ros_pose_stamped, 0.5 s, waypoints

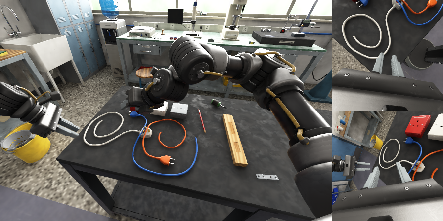R 542 15 200, 54 54 -64, 27 -84 -48, 48. L 555 242 108, 7 -50 -86, -100 -9 -3, 22. Base. Head -13 40. Camera 133 -19 514, 74 -17 -65, -23 -97 0
right_pose: {position: {x: 0.5418, y: 0.0152, z: 0.2002}, orientation: {x: -0.905, y: -0.054, z: -0.315, w: 0.281}}
right_gripper: {position: 0.0476}
left_pose: {position: {x: 0.5554, y: 0.2422, z: 0.1081}, orientation: {x: 0.710, y: -0.654, z: 0.203, w: 0.165}}
left_gripper: {position: 0.0221}
base: {forward: 0.0000, left: 0.0000, turn_left: 0.000}
head: {pan: -0.230, tilt: 0.704}

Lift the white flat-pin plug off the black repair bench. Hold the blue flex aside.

right_pose: {position: {x: 0.5136, y: 0.0059, z: 0.1136}, orientation: {x: -0.949, y: 0.175, z: -0.239, w: 0.107}}
left_pose: {position: {x: 0.6011, y: 0.0593, z: 0.0881}, orientation: {x: 0.528, y: -0.823, z: 0.117, w: 0.173}}
base: {forward: 0.0001, left: 0.0000, turn_left: 0.000}
